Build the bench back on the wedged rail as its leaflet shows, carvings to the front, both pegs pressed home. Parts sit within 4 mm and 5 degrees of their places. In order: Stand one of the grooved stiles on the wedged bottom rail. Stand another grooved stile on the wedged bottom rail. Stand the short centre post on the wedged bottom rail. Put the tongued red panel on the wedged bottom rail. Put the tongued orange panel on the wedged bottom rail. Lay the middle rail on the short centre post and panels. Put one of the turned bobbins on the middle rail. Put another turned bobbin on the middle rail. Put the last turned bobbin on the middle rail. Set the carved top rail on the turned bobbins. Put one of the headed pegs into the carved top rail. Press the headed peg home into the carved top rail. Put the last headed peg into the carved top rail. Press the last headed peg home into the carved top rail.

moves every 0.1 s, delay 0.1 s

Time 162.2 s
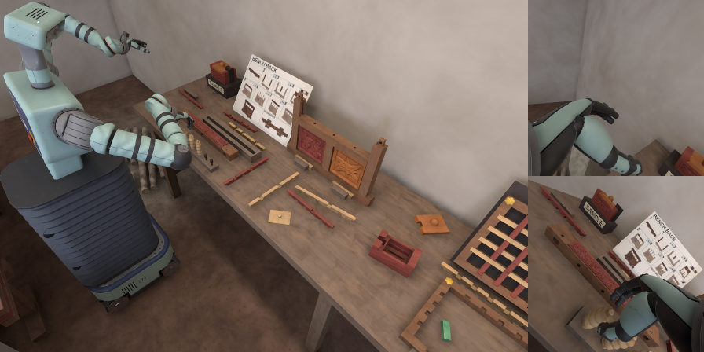C546 R409726541500600500575500567037t513515604i520564605m505564605e424693458 L353675639578550538544500410069t513502604i520420605m506420605e263624606

R499503499
R500501499
hold
hold
hold
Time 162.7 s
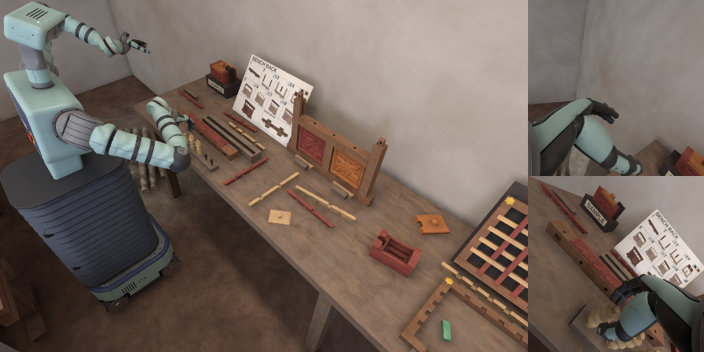C546 R409729541501600500575499567038t513514604i520564605m505564605e423695458 L353675639578550538544500410069t513502604i520420605m506420605e263624606

Rt500505500i500495500m500495500
hold
Rt500505500i500495500m500495500
Rt500504500i500495500m500495500
Rt500504500i500495500m500495500
Rt500504500i500495500m500495500
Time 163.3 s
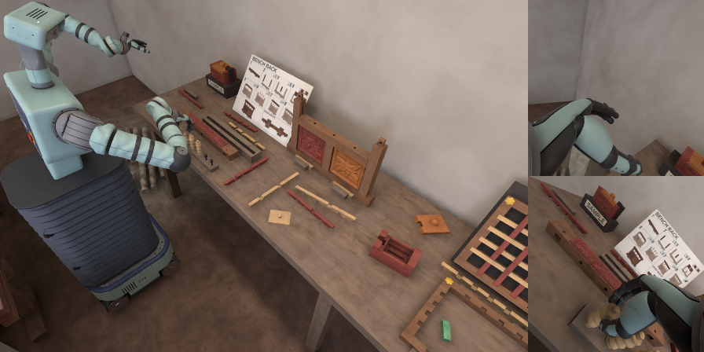C546 R409729541501600500575499567025t513520605i520557605m505557605e423695458 L353675639578550538544500410069t513502604i520420605m506420605e263624606

Rt500505500i500495500m500495500
Rt500500499i500495500m500495500
Rt500502499i500499499m500499499
Rt501507498i499498499m500498498
Rt501510498
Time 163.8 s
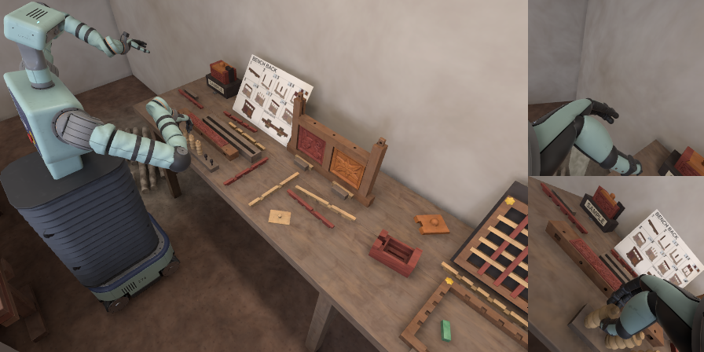C546 R409729541501600500575499567020t513521604i520553605m505553605e423695458 L353675639578550538544500410069t513502604i520420605m506420605e263624606

R499497499t501508498
R499495499t500507499i500497499
R499492499t500506499i500496499m500497499
R500485499
R500477499
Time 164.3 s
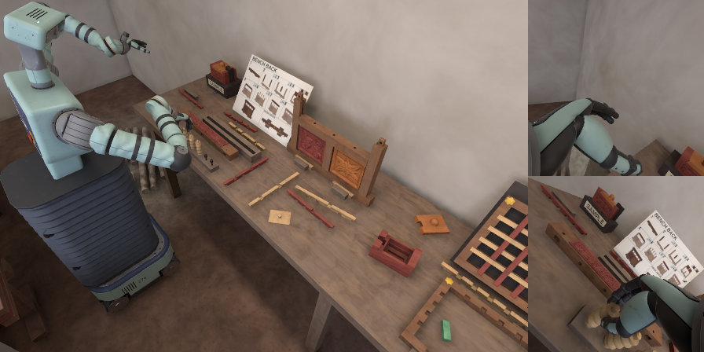C546 R409726541501600500575499567018t513523604i520554605m505553605e424694458 L353675639578550538544500410069t513502604i520420605m506420605e263624606

R499471499
R499467499
R500470500
R500479500
R499488499
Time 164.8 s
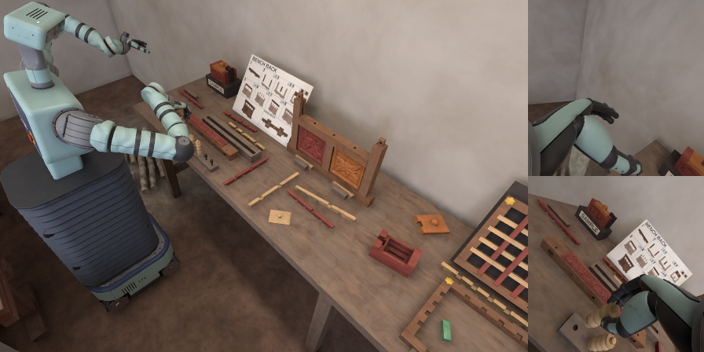C546 R409711541501600501575499567018t513523604i520554605m505553605e427686461 L353675639578550538544500410069t513502604i520420605m506420605e263624606

hold
hold
hold
R505494499500499500500
R511487498500498500500e502498495
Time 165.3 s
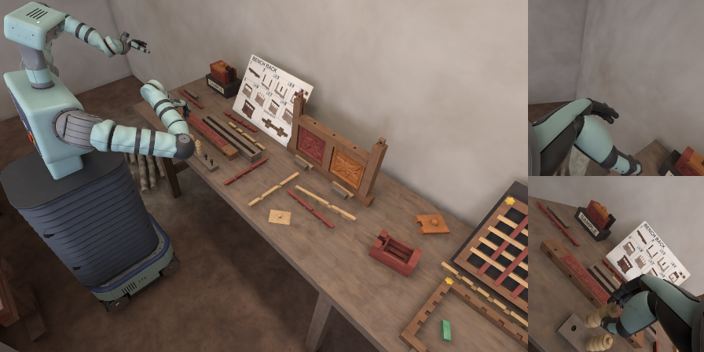C546 R409710541501600500574499567018t513523604i520554605m505553605e428684462 L353675639578550538544500410069t513502604i520420605m506420605e263624606

R520478497500496500500
R529471497500493500500
R534466497501492500500
R535464497501492500500
R536464497501492500500
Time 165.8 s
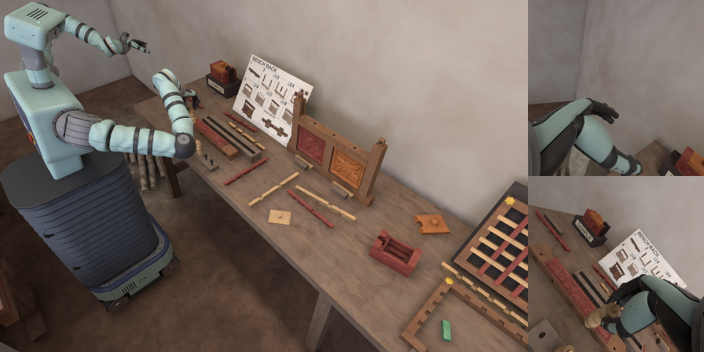C546 R424696541500600501566499575018t513523604i520554605m505553605e431678457 L353675639578550538544500410069t513502604i520420605m506420605e263624606

R536464497501492500500
R536464496500492500500e502488500
R535463496500492500500e502488505
R534465497501492500500
R531468497501493499500
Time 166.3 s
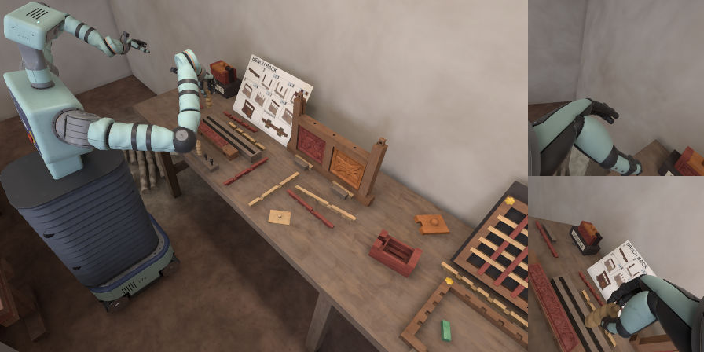C546 R444676540498600501554500584018t513523604i520554605m505553605e432670455 L353675639578550538544500410069t513502604i520420605m506420605e263624606

R522476498500495499500
R513485498500497500500
R505492498
hold
R499499499500500499500
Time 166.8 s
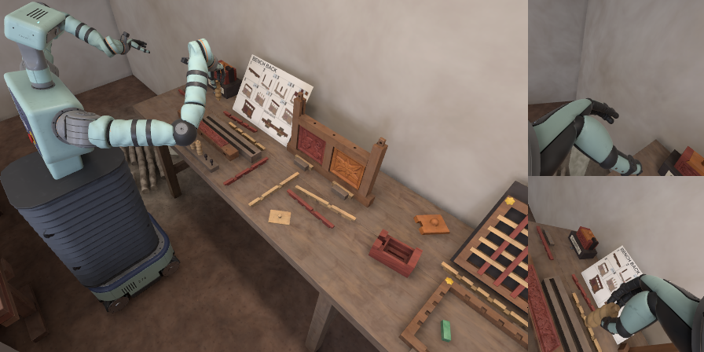C546 R453667539498600502547500588018t512523604i520554605m505553605e433664457 L353675639578550538544500410069t513502604i520420605m506420605e263624606

Rt502506499i499496499m500498500
hold
B502496500
R499498499 B505490500
R502499498 B509482500
